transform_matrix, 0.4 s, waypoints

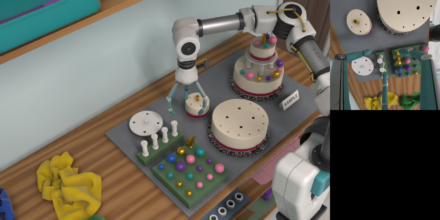R 532 -15 196, 0 0 -100, -75 66 0, 95, tips 0 -54 199, 47 27 200, -47 27 200. Camera -177 645 1158, 56 -44 -71, -65 -76 -4
matrix: -0.663 -0.749 -0.004 0.532 -0.749 0.663 -0.003 -0.015 0.005 0.001 -1.000 0.196; gripper: 0.095; thumb: 0.000 -0.054 0.199; index: 0.047 0.027 0.200; middle: -0.047 0.027 0.200

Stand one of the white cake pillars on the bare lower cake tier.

matrix: -0.409 -0.913 -0.006 0.544 -0.913 0.409 -0.003 0.000 0.005 0.004 -1.000 0.178; gripper: 0.067; thumb: 0.000 -0.036 0.200; index: 0.036 0.020 0.200; middle: -0.036 0.020 0.200
